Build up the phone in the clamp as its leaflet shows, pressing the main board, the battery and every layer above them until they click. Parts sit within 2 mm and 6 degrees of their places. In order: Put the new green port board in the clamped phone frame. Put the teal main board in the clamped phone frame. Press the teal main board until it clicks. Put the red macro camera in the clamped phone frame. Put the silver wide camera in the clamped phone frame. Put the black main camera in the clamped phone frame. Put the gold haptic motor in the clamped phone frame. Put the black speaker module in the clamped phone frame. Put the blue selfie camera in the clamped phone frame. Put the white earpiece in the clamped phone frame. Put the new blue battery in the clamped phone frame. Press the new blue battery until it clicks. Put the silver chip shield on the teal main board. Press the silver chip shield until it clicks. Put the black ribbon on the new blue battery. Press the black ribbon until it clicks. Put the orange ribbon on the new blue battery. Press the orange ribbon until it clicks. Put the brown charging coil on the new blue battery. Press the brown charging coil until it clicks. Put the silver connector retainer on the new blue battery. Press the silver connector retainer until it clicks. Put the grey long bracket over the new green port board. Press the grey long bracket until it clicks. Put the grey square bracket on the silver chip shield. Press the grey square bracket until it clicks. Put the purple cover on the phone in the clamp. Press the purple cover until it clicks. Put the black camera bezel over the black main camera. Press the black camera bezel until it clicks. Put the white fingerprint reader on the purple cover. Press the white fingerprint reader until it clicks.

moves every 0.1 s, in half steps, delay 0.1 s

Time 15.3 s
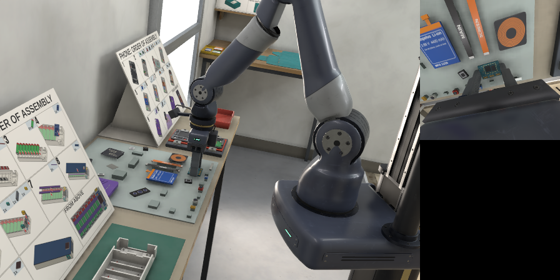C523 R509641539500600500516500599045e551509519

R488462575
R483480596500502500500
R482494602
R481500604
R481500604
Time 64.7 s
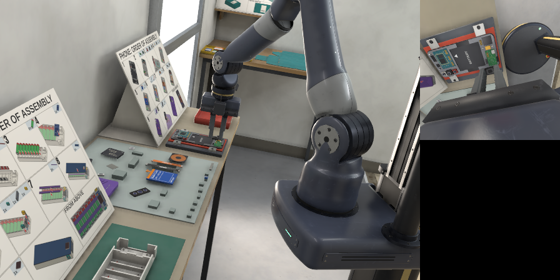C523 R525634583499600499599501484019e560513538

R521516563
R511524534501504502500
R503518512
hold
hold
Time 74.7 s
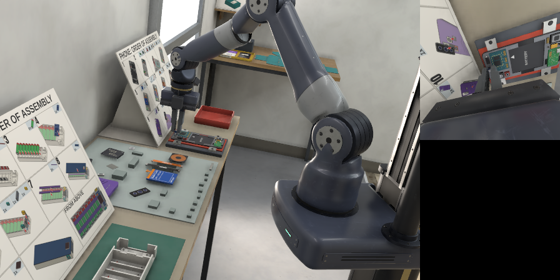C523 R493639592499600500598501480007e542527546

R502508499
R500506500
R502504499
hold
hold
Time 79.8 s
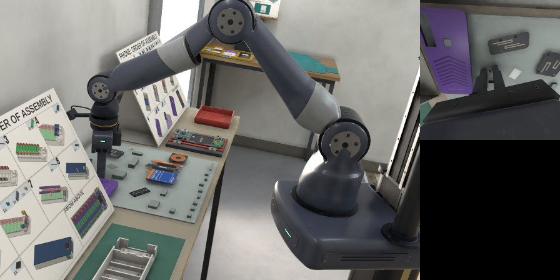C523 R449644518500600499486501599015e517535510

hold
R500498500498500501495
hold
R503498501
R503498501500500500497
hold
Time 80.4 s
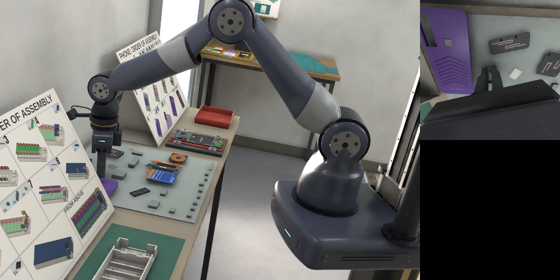C523 R449644518500600499486501599008e518535510

R501498502501500502497
hold
R503498501500500500500
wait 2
R506472506500494500500
R513448515500488500500
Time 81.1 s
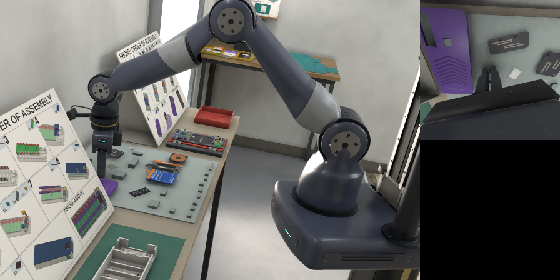C523 R450644518500600499486501599007e519533510

R531450542500478500500
R547468567500466500500
R558482582500462500500
R559492581500462500500
R559498581502462499500
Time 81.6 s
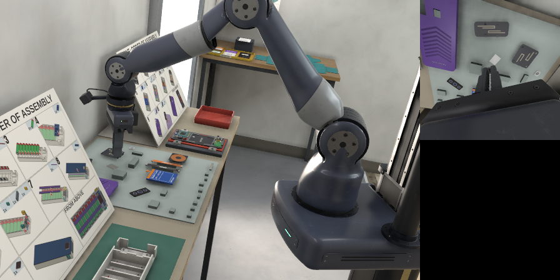C523 R460634533500600499460501592007e528525518

R559500583502462499500
R559498584500462500500
R559498584500462500500
R559498584503462501500
R556500583503460501500
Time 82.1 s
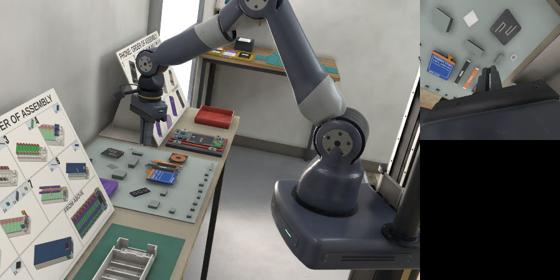C523 R476634556500600499430501572007e536522528

R553500585500460500500
R548498589500462500500
R541498590502462499500
R535500592502462499500
R531504592500464500500
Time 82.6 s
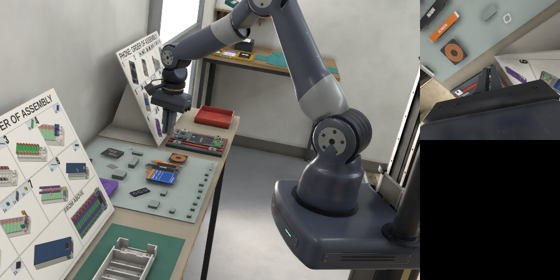C523 R489634580500600499409500541007e542523540

R526506586500466500500
R517514561502476499500
R511522534502486499500
R504516514
R502504503501498502500
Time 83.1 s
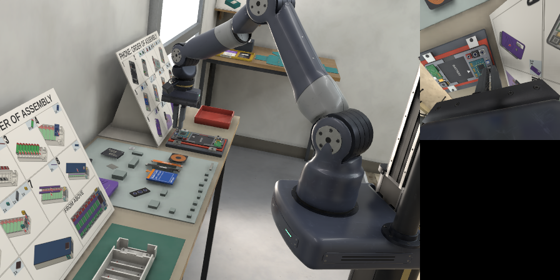C523 R494638597500600499402501520007e542529549

hold
hold
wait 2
R501498497
hold
hold
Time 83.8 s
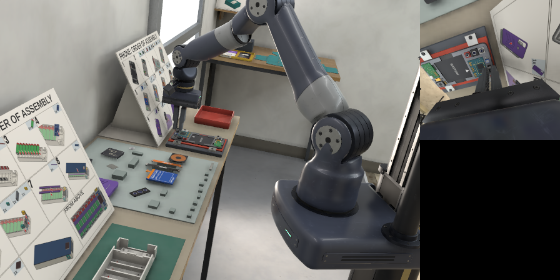C523 R494638597500600499402500519007e542529549

hold
R499500498
R499502498
R502506499
R502508499
R502508499
R502506499
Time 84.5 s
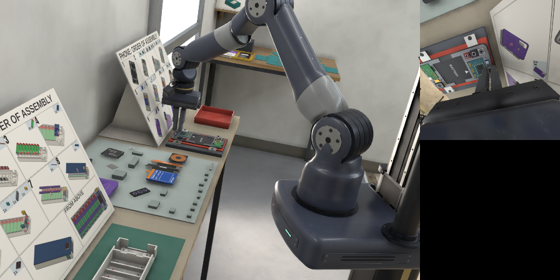C523 R493640597500600499402500519007e541530549

R502504499
hold
hold
hold
R500500500500500500506
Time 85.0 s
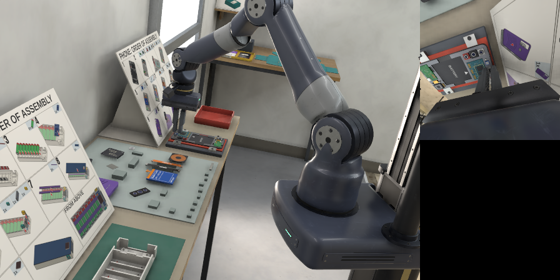C523 R494640597500600499402500519007e541530549

hold
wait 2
R502496499
R501490497
R501488497
R502492499
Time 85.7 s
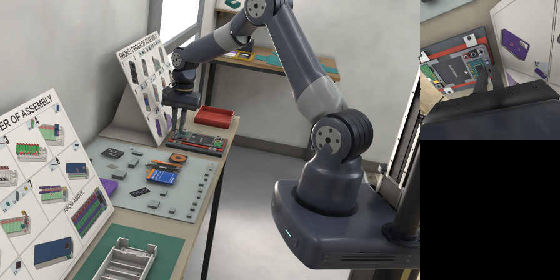C523 R493639597500600499402500519013e542529549

hold
hold
hold
R499482481500508500540
R498468458500518500540
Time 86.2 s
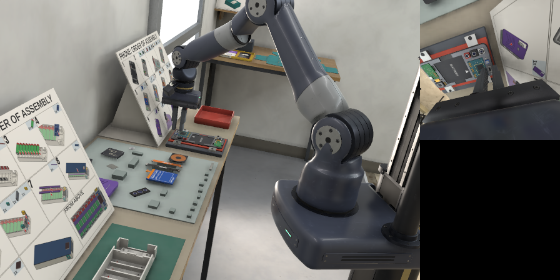C523 R493638596500600499402500522019e542528548

R497474427500538500540
R495490402500556500536
R492498392500564500500
R493498389500564500500
R495498392500564500500
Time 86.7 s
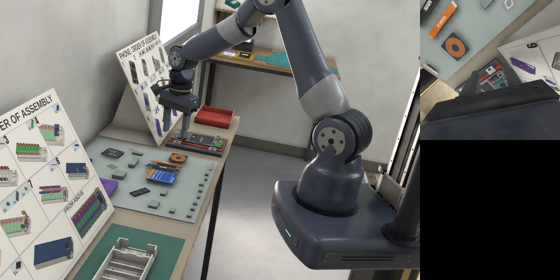C523 R491634571500600500424500565064e543519534

R494498391500566500500
R493500394498564501500
R492500392498564501500
R492500392497566499500
R494500391497566499500
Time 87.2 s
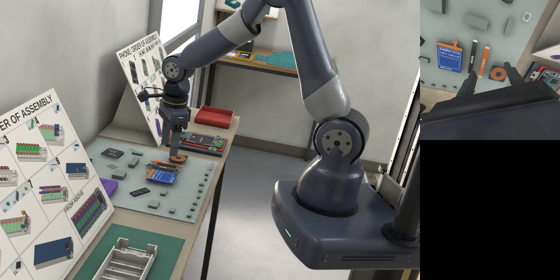C523 R489634541500600500476500597064e543514519

R495504400498562501500
R495510410498556501500
R497522442498540501500
R499532474498524501500
R500522493
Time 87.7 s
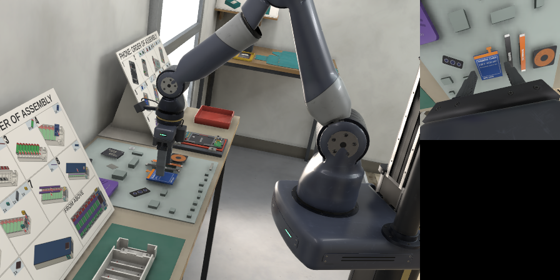C523 R488639522499600500519500598064e541514511

hold
hold
R501500502
R501502502
R501510502
R502516503
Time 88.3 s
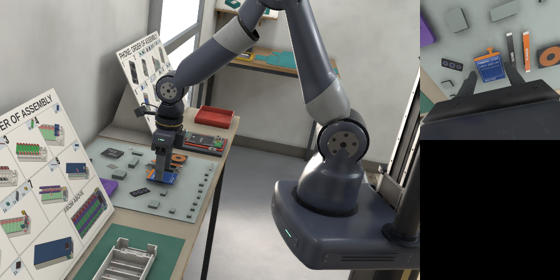C523 R488640522499600499519501598064e539515511

R501514502
hold
hold
R501498502
hold
hold
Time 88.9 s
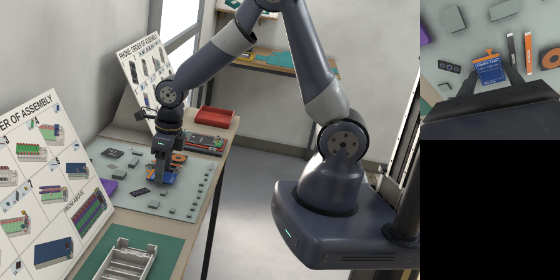C523 R488643522499600499519501598064e538516512

hold
R501500502
hold
R501498502
hold
hold
R500500500500500500495
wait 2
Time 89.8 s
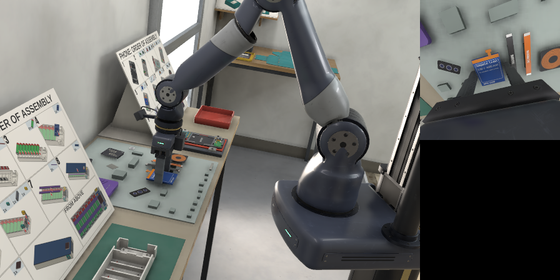C523 R488643522499600499519501598059e538516512

R503498501500500500495
hold
hold
R500500500
R500500500500500500495
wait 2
R504474507
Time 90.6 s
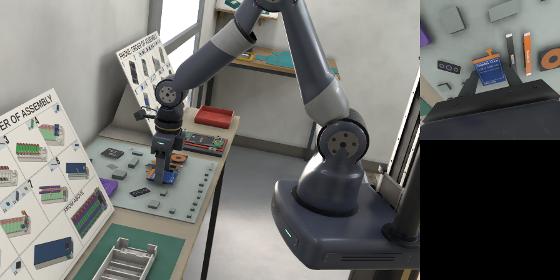C523 R488643522499600499519501598057e538516512

R508452519
R519454550
R530474581
R539488597
R538496600
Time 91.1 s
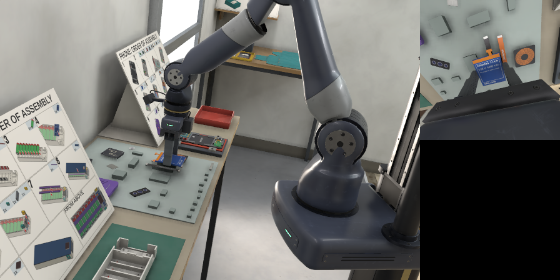C523 R494634538499600499519501598057e547512518

R538500600
R539500601
R539500601
R537500598
R537498601
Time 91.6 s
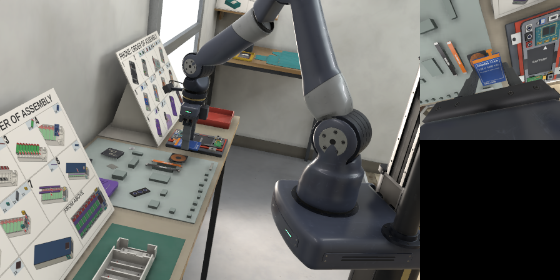C523 R504634565499600499519501598057e551513530

R537500598
R535504592
R531510583
R521520556
R511528527
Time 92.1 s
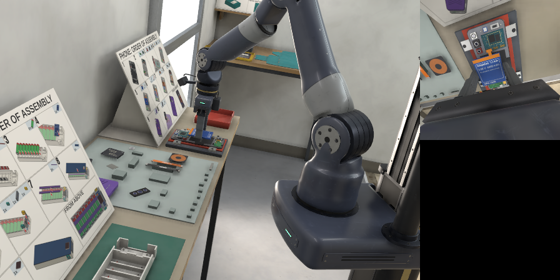C523 R512637588499600499519501598057e553518543

R503520508
hold
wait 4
R501498497
hold
R501500497
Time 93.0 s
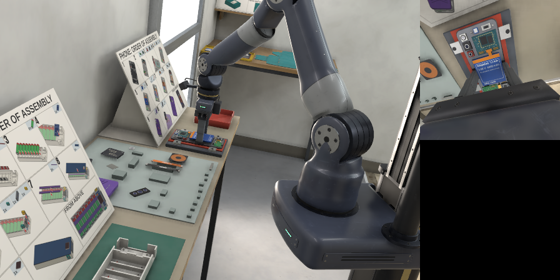C523 R513639589499600499519501598057e552519544

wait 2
R502500499
hold
R501500497500502500500
R501500497
R502502499
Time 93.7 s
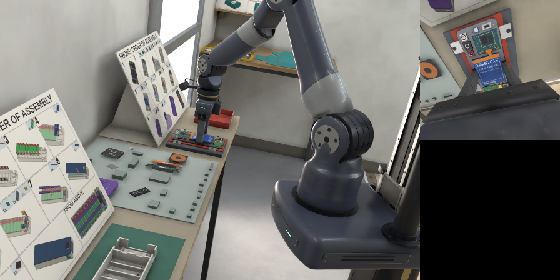C523 R513640589499600499520501598057e552520544

hold
R500502500
R500504500
hold
hold
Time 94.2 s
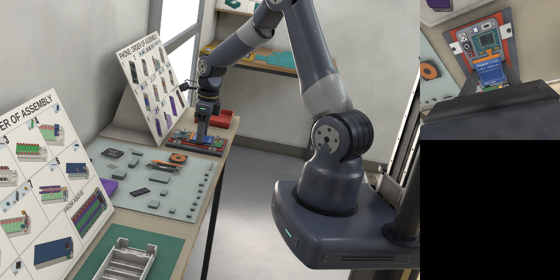C523 R513641589499600499520501598057e551520545

R502502499500500500510
R502502499500500500505
hold
hold
R500494500
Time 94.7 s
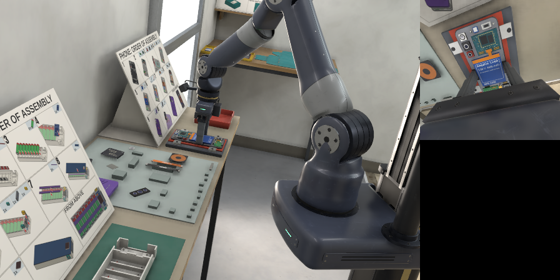C523 R513641589499600499520501598062e551520545

R500488500
R500486500
hold
hold
hold
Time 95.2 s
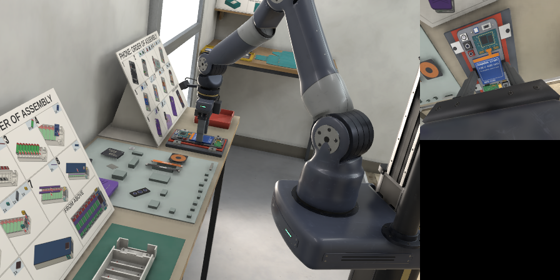C523 R513639589499600499520501598062e552519544

R502500499500500500484
hold
hold
hold
hold
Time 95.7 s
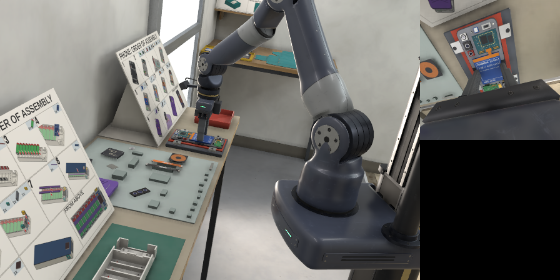C523 R513639589499600499520501598046e552519544

R502506499
R502510499
R502514499
R502518499
hold
R502512499
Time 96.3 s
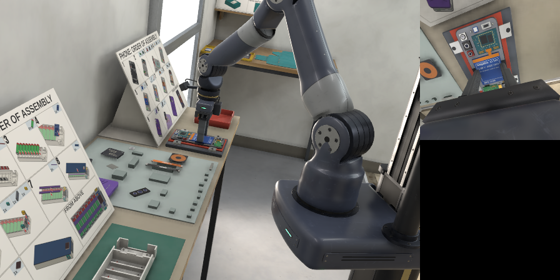C523 R513640589499600500520501598046e552520544

R502506499
R502502499
hold
hold
R493480490500494500486
R481464479500488500500
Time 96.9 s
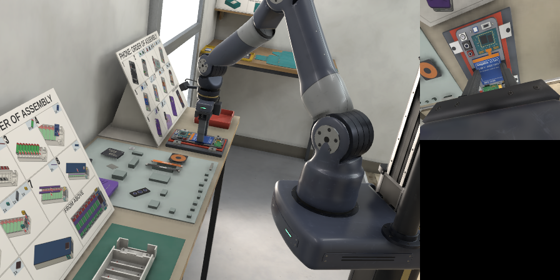C523 R513639588499600499518501598044e552519543

R462468461500480500500
R443486444500470500500
R432494435500464500500
R434498434500464500500
R434500434500464500500
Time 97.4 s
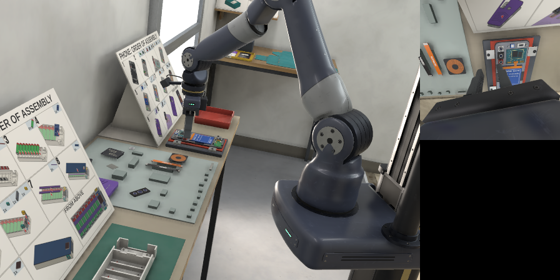C523 R497634574500600500491500600032e546517535

R435500435498464501500
R433498437498466501500
R433498437500466500500
R434500434500464500500
R435500435498464501500
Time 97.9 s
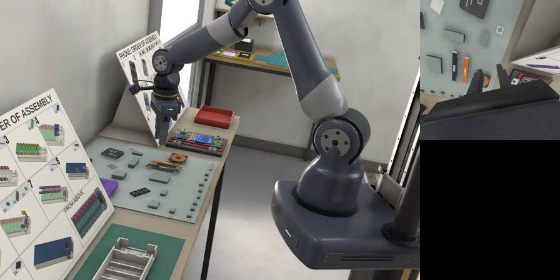C523 R479634556500600500458500591032e537520527

R434498438498464501500
R435498435500464500500
R434500434500464500500
R436502437498466501500
R443516444499468503500
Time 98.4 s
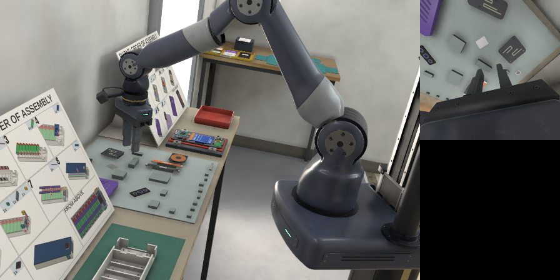C523 R461634539501600499430501572032e527526519

R453532455499468503500
R472538473500476500500
R491536490500488500500
R500522500
hold
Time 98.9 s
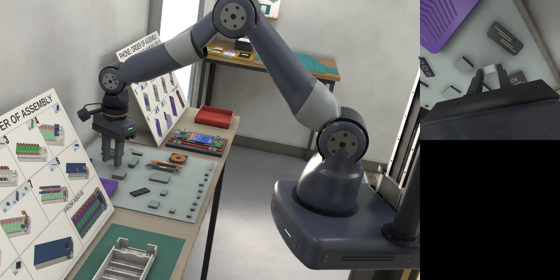C523 R454643532501600499419501558032e520533517

R503498501
hold
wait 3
R502498503
hold
hold
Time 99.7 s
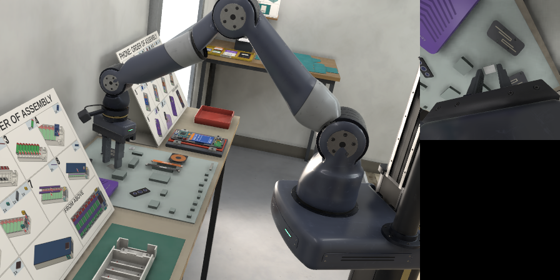C523 R454643532500600499419501559032e520533517

hold
R503506498
R503512498
R502510499
hold
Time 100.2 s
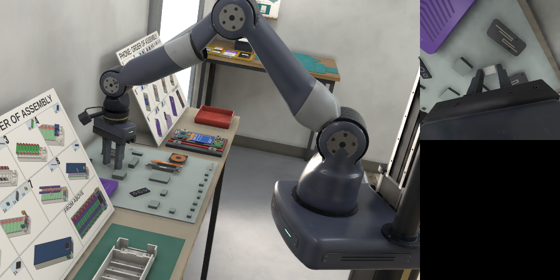C523 R454645532500600499419501559032e519534517

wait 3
R503502501
hold
hold
R503502501500500500497
hold
R503502501500500500497
R500502500500500500497
R500502500500500500497
